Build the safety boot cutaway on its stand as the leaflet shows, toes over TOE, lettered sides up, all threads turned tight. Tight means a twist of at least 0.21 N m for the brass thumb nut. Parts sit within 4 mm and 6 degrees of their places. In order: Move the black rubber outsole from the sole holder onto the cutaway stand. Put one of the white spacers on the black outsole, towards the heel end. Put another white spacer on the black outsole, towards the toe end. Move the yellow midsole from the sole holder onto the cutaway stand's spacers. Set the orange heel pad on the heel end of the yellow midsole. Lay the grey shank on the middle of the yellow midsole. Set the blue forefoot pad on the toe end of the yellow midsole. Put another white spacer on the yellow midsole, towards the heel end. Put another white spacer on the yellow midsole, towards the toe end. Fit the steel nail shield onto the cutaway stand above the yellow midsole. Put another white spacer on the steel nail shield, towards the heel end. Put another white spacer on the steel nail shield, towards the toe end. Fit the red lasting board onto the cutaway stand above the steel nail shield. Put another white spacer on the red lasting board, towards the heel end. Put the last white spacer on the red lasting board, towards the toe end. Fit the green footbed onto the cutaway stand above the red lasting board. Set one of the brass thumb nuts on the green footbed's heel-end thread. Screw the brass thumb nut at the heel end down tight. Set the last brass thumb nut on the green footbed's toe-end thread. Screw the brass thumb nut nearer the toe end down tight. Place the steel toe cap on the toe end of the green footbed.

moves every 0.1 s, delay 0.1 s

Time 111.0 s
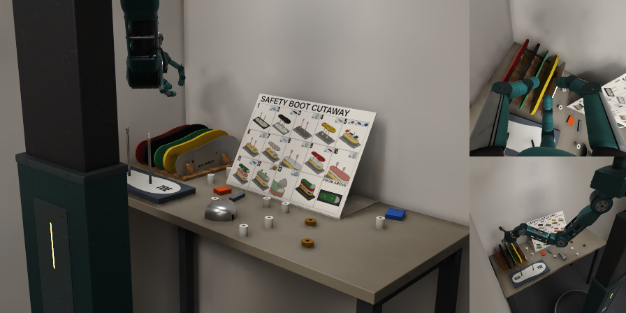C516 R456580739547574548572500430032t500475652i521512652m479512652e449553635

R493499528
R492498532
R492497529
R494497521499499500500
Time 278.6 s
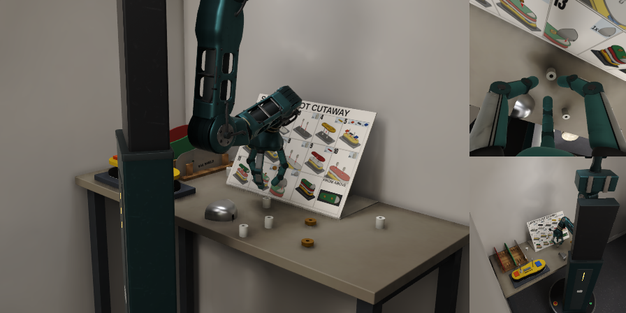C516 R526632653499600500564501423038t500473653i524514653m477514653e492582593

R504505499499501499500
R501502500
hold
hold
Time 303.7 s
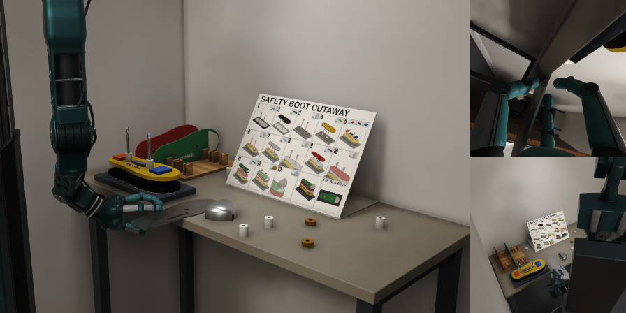C516 R453648640599500512500400500030t500474652i519511652m481511651e412583590

hold
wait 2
R495500500
R485500502
R476500504
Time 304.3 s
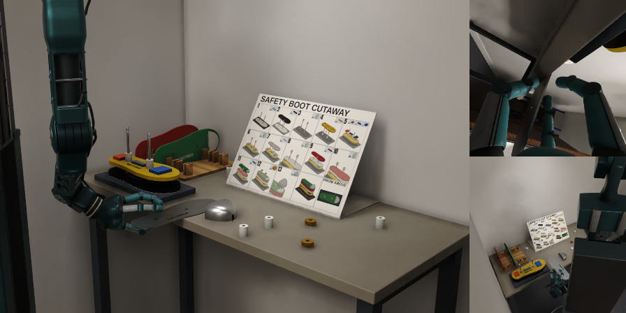C516 R453648640599500512500400500033t500474652i521512652m479512652e412583590

R471499504
R473495503
R479490502
R488484502500500501500
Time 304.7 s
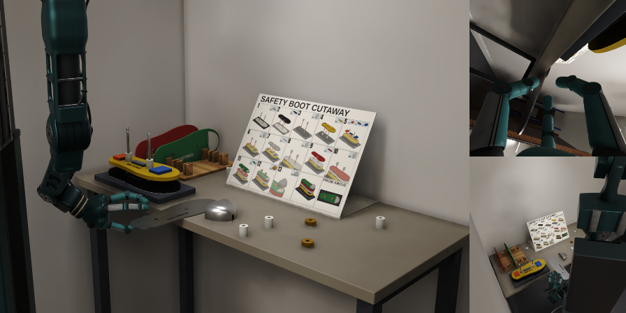C516 R442648641599500512500400500033t500474652i521512652m479512652e409583595

R495478501499500501500
R502477503496499504500
R507480507492497509500
R513486510487494515500
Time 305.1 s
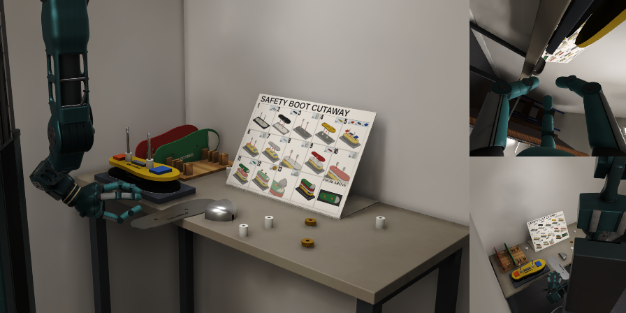C516 R439640642599503513503400502033t500474652i521512652m479512652e412583590

R519489512484492520500
R524492512483490522500
R527493510484487521500
R527494506487485520500
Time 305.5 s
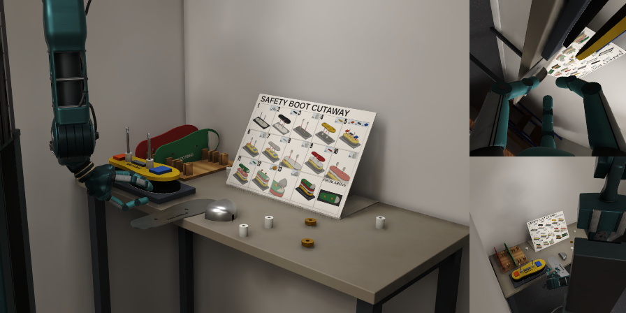C516 R445636646594528518524405521033t500474652i521512652m479512652e415583580

R526495503490484520500
R525496501493483519500
R524496498496482517500
R522496495500481516500
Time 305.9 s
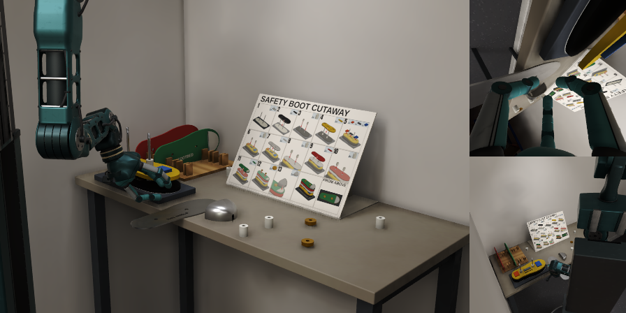C516 R456635649574560530545423545034t500474652i521512652m479512652e409582574

R521497492502480515500
R520497490504480513500
R519498488507479511500
R517499485510479509500
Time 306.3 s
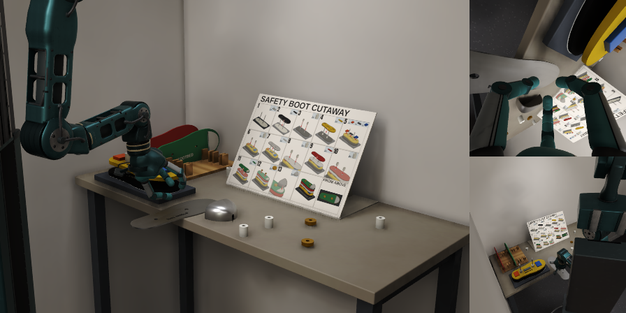C516 R464634646548573549547431556034t500474652i521512652m479512652e402582578

R515500481512479507500
R513500479514479505500
R512501476516478503500
R510503473519478500500
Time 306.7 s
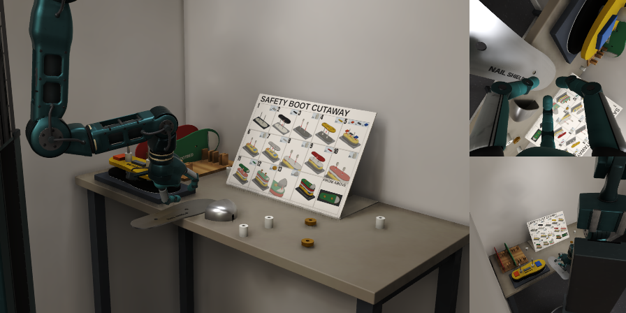C516 R470633640522566571538427557034t500474652i521512652m479512652e401583586

R509505470522479498500
R506507469524480495500
R504509470527481492500
R501511474527483491500
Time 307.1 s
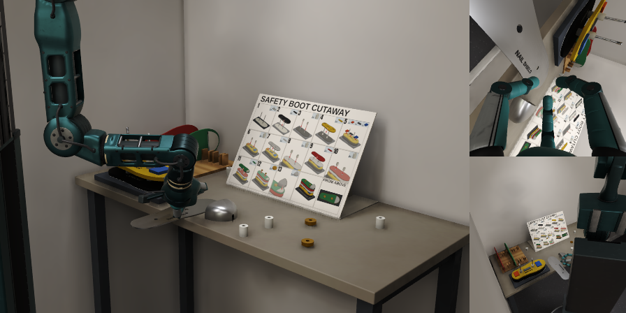C516 R473634629499541591521411540034t500474652i521512652m479512652e412583590

R498512479526486490500
R496510486521490491500
R495507492515494493500
R495504497508496496500
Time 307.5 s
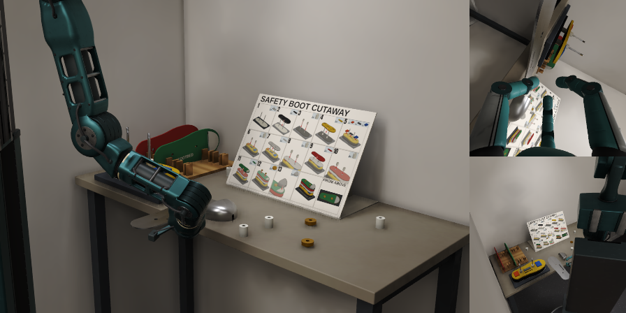C516 R472637620483507598504400507034t500474652i521512652m479512652e430581584

hold
hold
hold
hold
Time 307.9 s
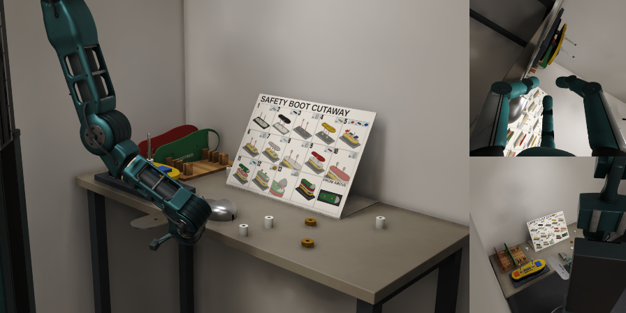C516 R471638619480500598500400500034t500474652i521512652m479512652e434580582

hold
R500505500e500505500
R500513500e500514500
R500521500e500521500
R501523500e500523500
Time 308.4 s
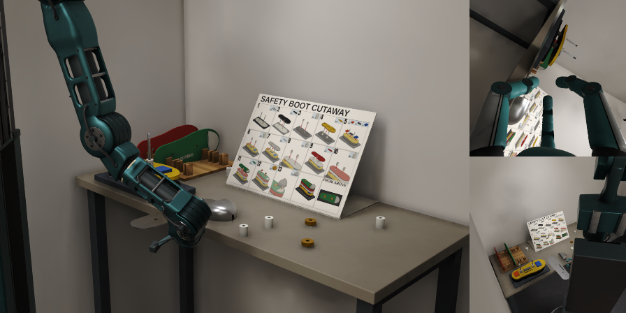C516 R471641619480500598500400500034t500474652i521512652m479512652e434582582

R501520500e499521500
R500512500e499514500
Re499506500
hold
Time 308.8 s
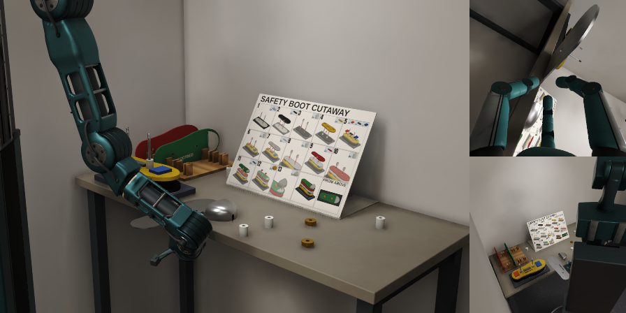C516 R471649619480500598500400500034t500474652i521512652m479512652e434591582

hold
hold
hold
R498501506t500505500i496498500m504498500
R495502511
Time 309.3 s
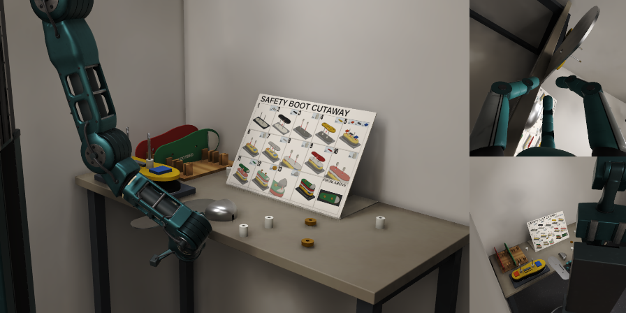C516 R471649620480500598500400500033t500475652i521512652m479512652e433591582

R492502515t500505500i496498500m504498500
R491501515500501500500t500507497i492495496m508495496
R492500515t500501500i499499500m501499500
R493500512t500505498i494497497m506497497
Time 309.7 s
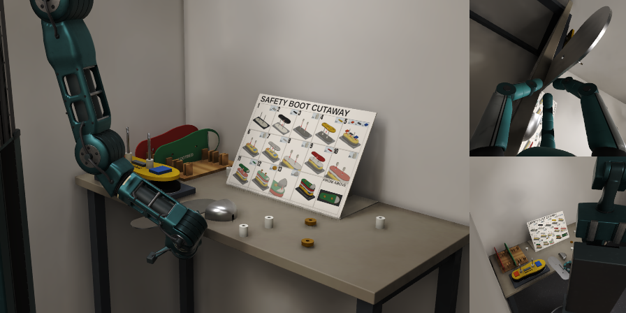C516 R468649625480500598500400500021t500481652i516509652m484510652e429592585

R496500507t500498501i503502502m497502502
Rt500498501
hold
R500500500
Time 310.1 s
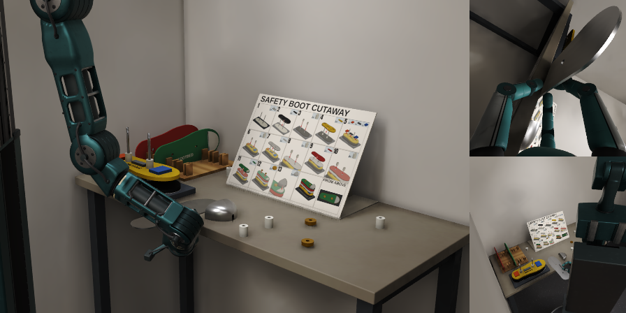C516 R467649628481500598500400500021t500481652i516509652m484509652e426593586

Rt500502500i498499500m502499500
Rt500504500i496498500m504498500
Rt500505500
Rt500504500i496498500m504498500
Rt500504500i496498500m504498500
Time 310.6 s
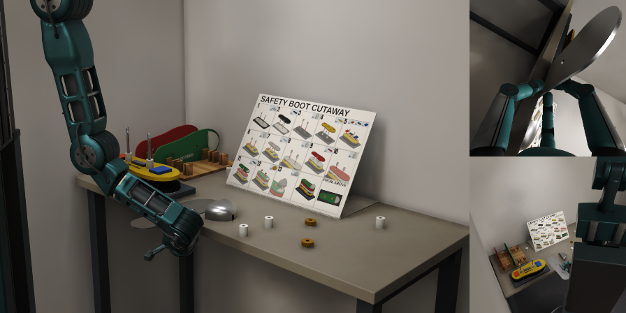C516 R466649628481500598500400500015t500485652i514508652m486508652e426593586

Rt500504500i496498500m504498500
Rt500504500i496498500m504498500
Rt500505500i496497500m504497500
Rt500499500i495497500m500500499
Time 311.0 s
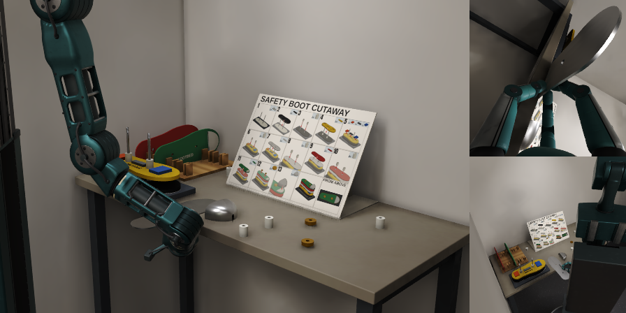C516 R466649628481500598500400500007t500488653i511506653m489506653e426593586

Ri494497499m499500499
Rt500507496i492495495m508495495
Rt500520489i478487483m523487485
Rt500529482i468481470m533481473
Rt500532478i466480466m533481470
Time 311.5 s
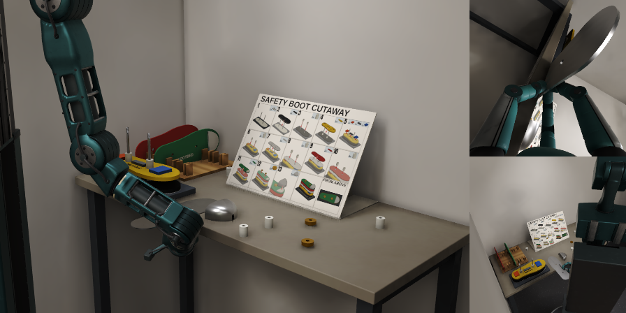C516 R466649628481500598500400500000t500490652i506503652m494503650e426593586

R500499500i467481468m532482471
R500492500
R500482500m532481469
R500472500i467481468
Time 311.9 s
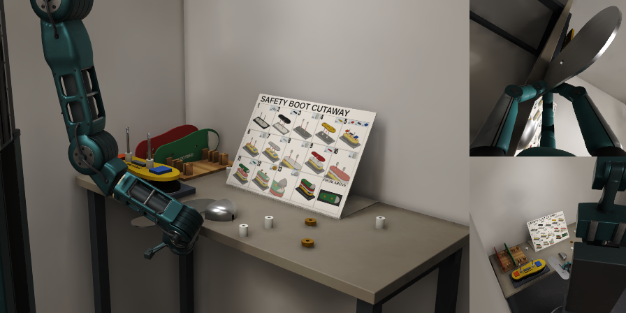C516 R467647628481501598500400501000t500490652i505503651m495503650e425593586

R500467500
R501467502500501500500m532482470
R505471506499503499500
R512473517496508499500
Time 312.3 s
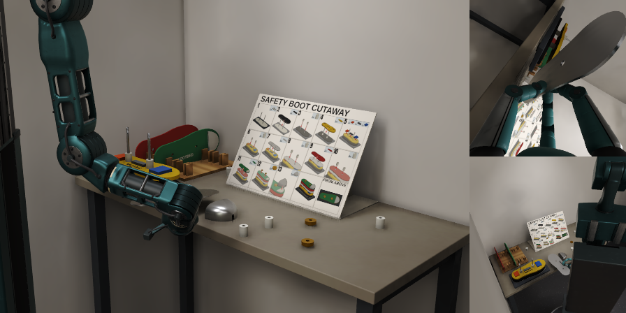C516 R467636628481502598500400502000t500490652i505503651m495503650e418594588

R517473527493513499500
R516472535491516499500
R512471538490517498500
R506469539491516498500
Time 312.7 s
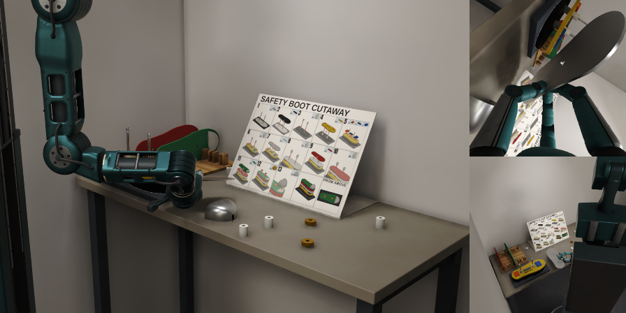C516 R473626638497512599499401512000t500490652i505503651m495503650e409594590

R500468537492515497500
R495468535493514497500
R492468533494514496500
R489469530496514496500
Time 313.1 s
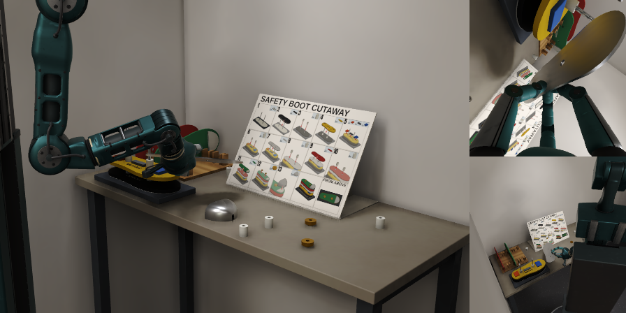C516 R474612655521526594500404527000t500490652i505503651m495503650e400593587

R487470527497514495500
R487471524498515495500
R488473522500515495500
R489477520502516495500
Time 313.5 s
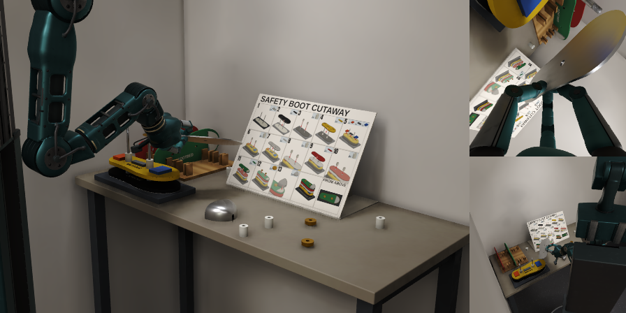C516 R469600666542529586500405532000t500490652i505503651m495503650e401593580

R489480520503518495500
R488483520504520495500
R487485520505520495500
R483489521507521494500
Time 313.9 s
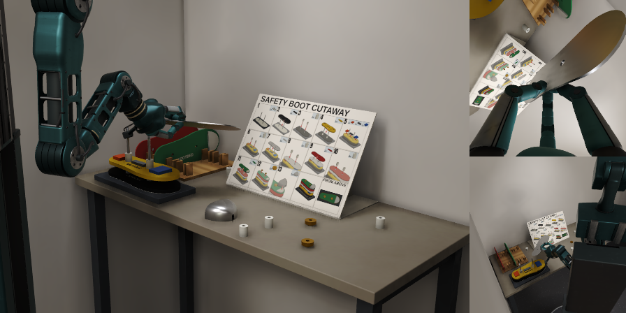C516 R466593673561524575501404530000t500490652i505503651m495503650e408593580

R478492522508521494500
R470496522509521493500
R465498522510520493500
R458501522510519493500
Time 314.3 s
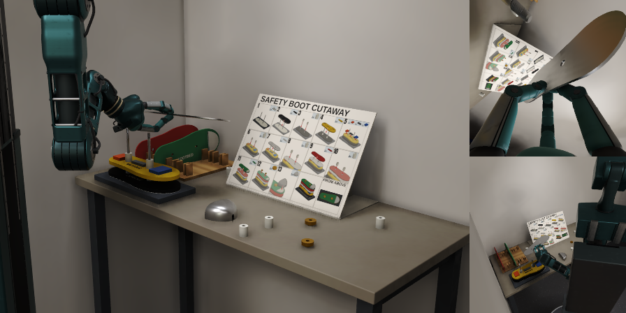C516 R456590682585509553500402518000t500490652i505503651m495503650e412594593

R453504522511518492500
R450509521510516492500
R452513519509514493500
R459517516507511494500
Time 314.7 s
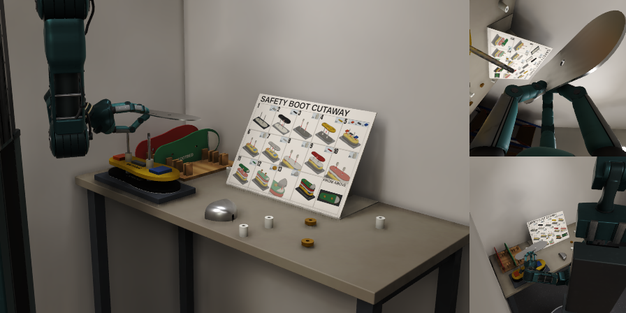C516 R437592690595494531492400505000t500490652i505503651m495503650e405591611

R468520513505508495500
R480521508503505497500
R490519503
R497512500
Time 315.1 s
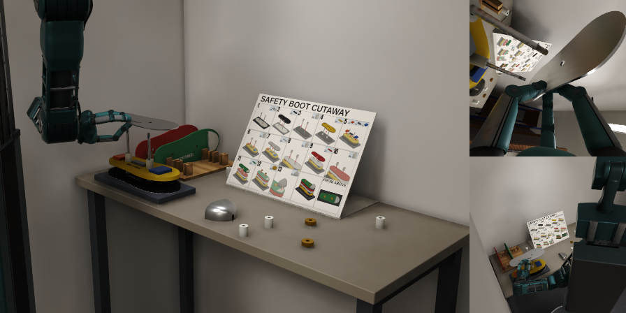C516 R425598695597486520486401499000t500490652i505503651m495503650e396585624

R499505500
R500501500500500500500
hold
hold
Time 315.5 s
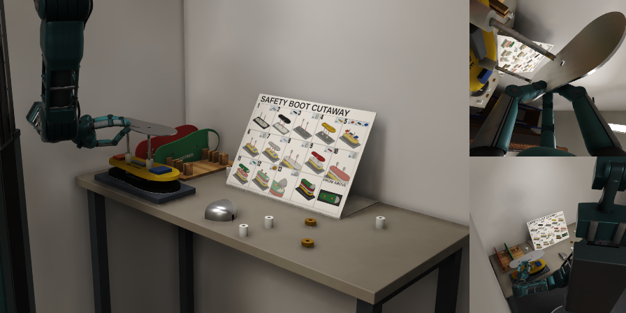C516 R424602695597487519486401499000t500490652i505503651m495503650e395585625

hold
hold
hold
hold
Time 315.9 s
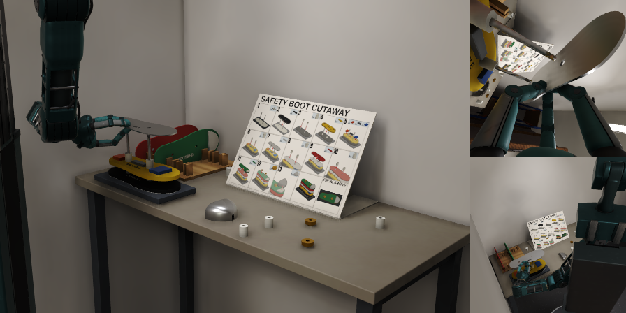C516 R425602695597487519487401499000t500490652i505503651m495503650e395585625

R500499499
hold
R500499499500501499500
hold
hold
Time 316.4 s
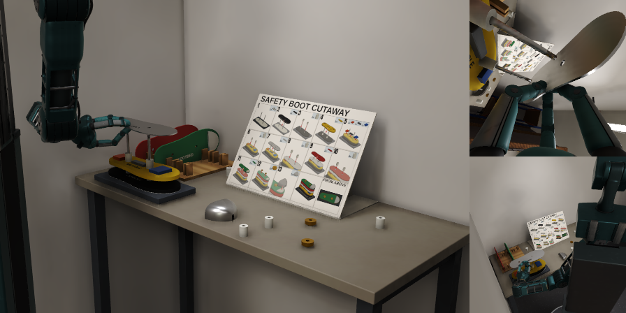C516 R425602695597487519486401499000t500490652i505503651m495503650e395585625

R499504500499500500500
R499508500
R499511500
R499511500
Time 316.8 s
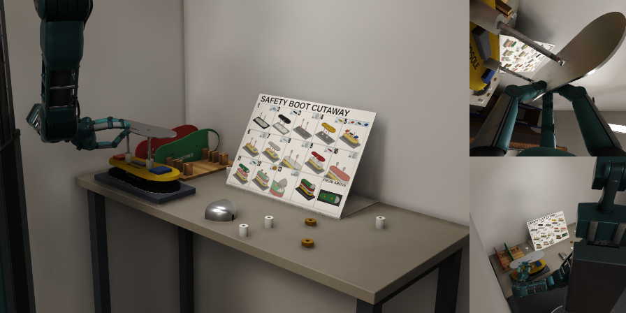C516 R424604695597487519487401500000t500490652i505503651m495503650e395584625

R500510500
R500509500
R500509499
R500508500
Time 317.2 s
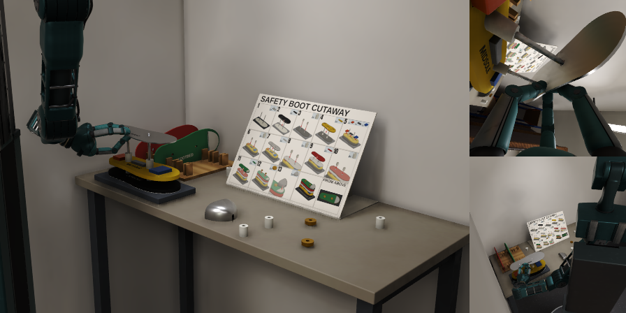C516 R424609695597487519486401500000t500490652i505503651m495503650e394584626

R500505500
hold
R500499499500500500500
R500499499
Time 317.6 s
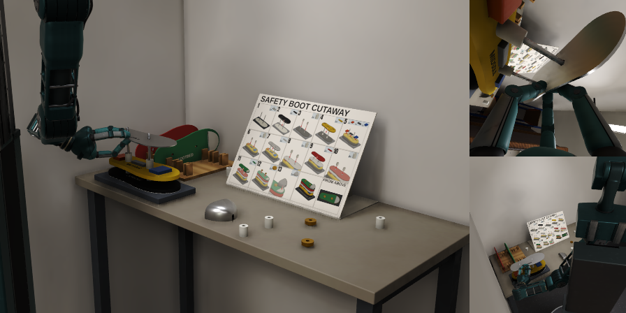C516 R424611695597487519487401500000t500490652i505503651m495503650e394583627

hold
R500501500
R500508500
R500516500
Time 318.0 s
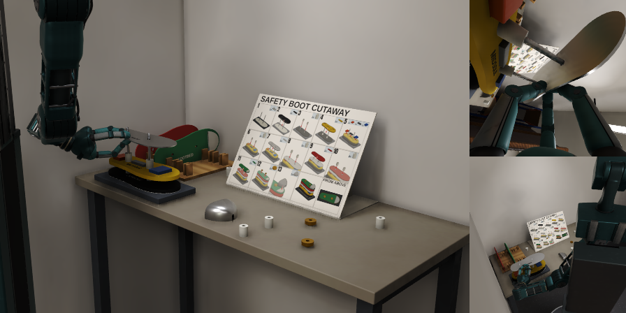C516 R424611695597487519487401500000t500490652i505503651m495503650e394583627

R500523500
R500525500
R500522500
R500516500
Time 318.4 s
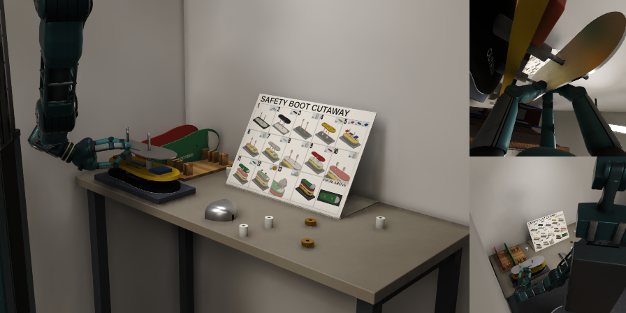C516 R424620695597487519486401500000t500490652i505503651m495503650e392581631

R500508500
hold
R500500499
hold
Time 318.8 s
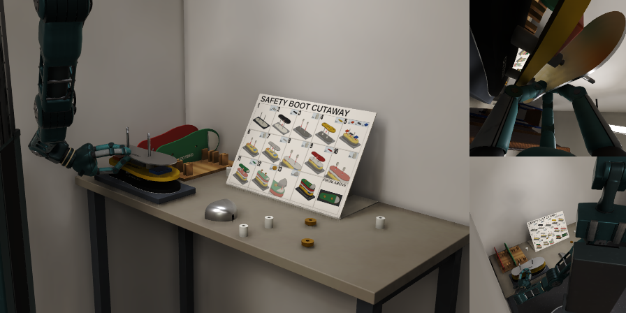C516 R424624695597487519487401500000t500490652i505503651m495503650e390578634

hold
hold
hold
R501498500500500507500t500528481i470482471m529483473
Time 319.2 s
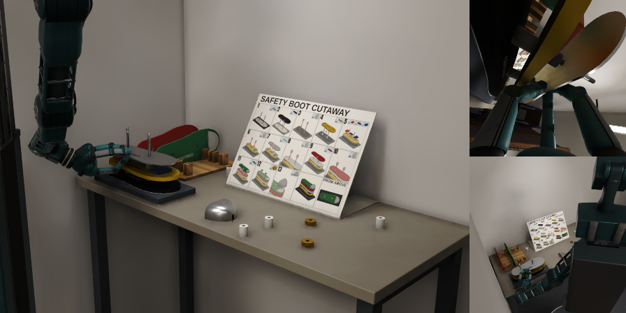C516 R424624695597487519487401500000t500490652i505503651m495503650e391579634

R502497500500500514500t500514493i485491489m515491490
R502495499500500516500t500499500i500500501m500500501
R502494499499500513500i501500500m499500500
R502495500498500512500t500499499i501501499m499501499
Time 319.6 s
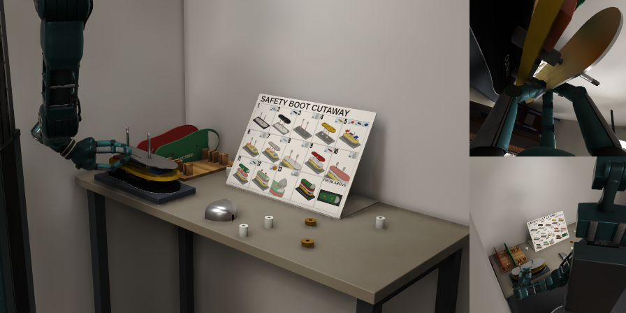C516 R425623695598505519505400501002t500487653i507504653m494504651e395583627

R503496501498500511500t500499499i501501499m499501499
R503497501498500511500t500498499i503501499m497502499
R503498501498500512500t500491500i510506501m490506501
R503500500497500512500t500487500i513507501m485508502
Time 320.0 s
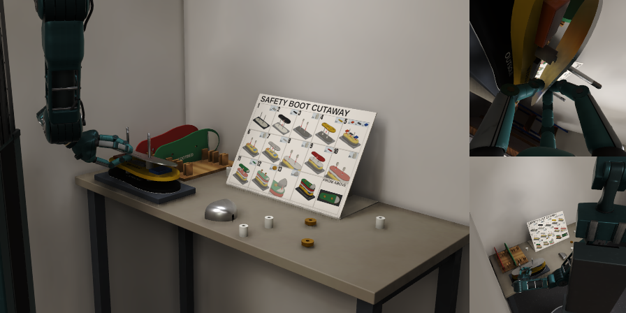C516 R425622695596522519521402504008t500484652i509505651m491505650e398586624

R502502500498500511500t500487499m489506502
R501504500499500507500t500491499
R500504500499501503500t500500499
R496503496499505500500t500504501
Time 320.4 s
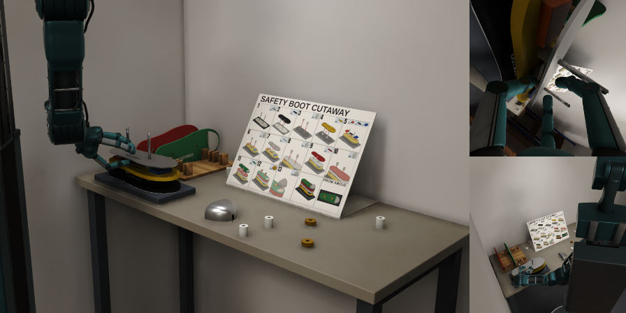C516 R426623695592535518534406506035t500470652i521512653m479512652e401586623

R492501493500509499500t500504501
R490498492501510500500t500503501
R491496492501508501500
R493491492504506506500
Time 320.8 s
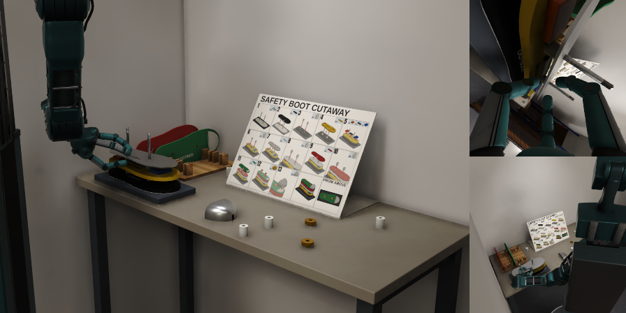C516 R423624693594534509534406503033t500475652i521512653m479512652e399585626

R495486493509504511500
R498480495515504518500
R501475497520504522500t500499500
R507466501522504522500
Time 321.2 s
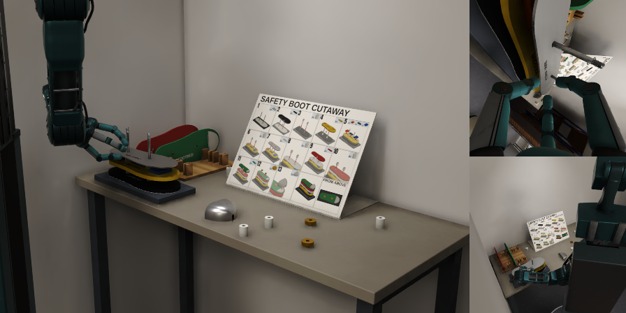C516 R421618690586551508551415486032t500476653i521512653m479512652e401587622

R512460505523504519500
R519456512521505514500
R525457519518506510500
R527464528514507507500
